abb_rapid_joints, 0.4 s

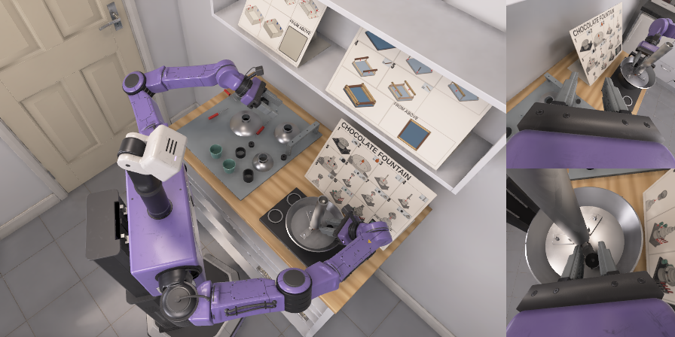R joints 93 11 63 41 122 109 -145, 568 -41 114, -46 55 -70, 77 64 0, 29. L joints 83 107 117 128 99 55 -24, 471 342 336, 73 -43 -53, -51 -86 0, 47. Torso joints 778. Base. Camera 200 -490 1325, 12 52 -85, 98 -22 0
T_ROB_R: MoveAbsJ [92.5,10.9,63.3,40.6,121.6,108.6,-144.6], vmax, fine, tool0;
T_ROB_R: g_MoveTo 29.1;
T_ROB_L: MoveAbsJ [82.8,107.4,117.3,128.0,98.7,54.7,-24.3], vmax, fine, tool0;
T_ROB_L: g_MoveTo 46.6;
Set_torso [778.5];
Set_base [0.0,0.0,0.0];

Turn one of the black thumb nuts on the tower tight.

T_ROB_R: MoveAbsJ [90.6,6.5,61.7,29.8,119.3,116.0,-151.4], vmax, fine, tool0;
T_ROB_R: g_MoveTo 28.3;
T_ROB_L: MoveAbsJ [82.8,107.5,117.2,127.9,98.9,54.6,-24.4], vmax, fine, tool0;
Set_base [0.1,0.0,0.1];
